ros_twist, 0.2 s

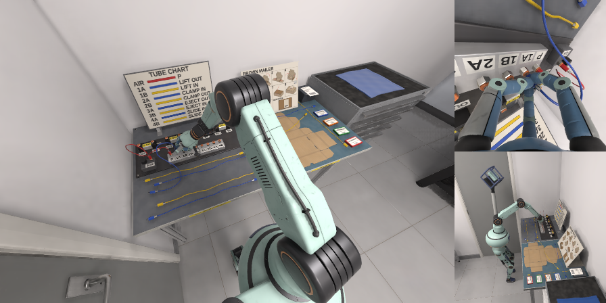R 594 263 67, 20 69 -70, 15 68 72, 0, tips 0 -2 140, 10 2 144, -10 2 144. Base. Head -20 53. Camera 38 184 709, 56 -21 -80, -34 -94 0

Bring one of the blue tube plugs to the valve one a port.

twist: {linear: {x: 0.000, y: -0.001, z: 0.004}, angular: {x: 0.00, y: 0.00, z: 0.00}}
gripper: {position: 0.030}
thumb: {thumb_x: 0.000, thumb_y: -0.009, thumb_z: 0.009}
index: {index_x: 0.008, index_y: 0.005, index_z: 0.014}
middle: {middle_x: -0.006, middle_y: 0.006, middle_z: 0.009}
cmd_vel: {linear: {x: 0.000, y: 0.000}, angular: {z: 0.00}}
head: {pan: 0.00, tilt: 0.00}
